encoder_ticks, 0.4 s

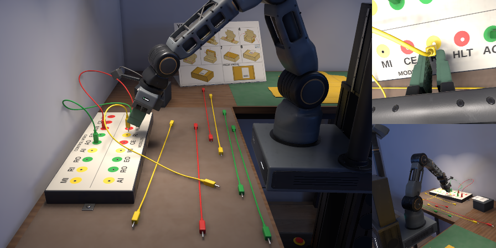R joints -15 19 110 -14 25 24, 549 114 83, 45 2 -89, 4 -100 0, 11. Torso joints 437. Base. Camera 373 971 442, 4 -92 -40, -100 -4 0
1875,2262,3305,1894,2331,2318,11,437,0,0,2048

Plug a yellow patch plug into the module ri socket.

1878,2271,3298,1894,2328,2315,0,437,0,0,2048
